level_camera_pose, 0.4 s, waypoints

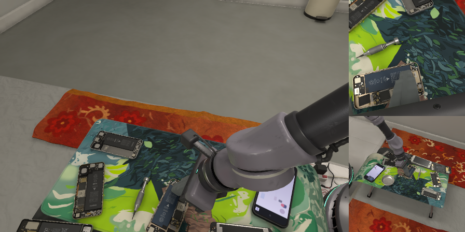R 10 496 209, -41 89 20, 42 0 91, 0. Camera 941, 0 75 66, 100 0 0
R503624302459589520542500591000

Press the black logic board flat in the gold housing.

R504624302459589520542499591000
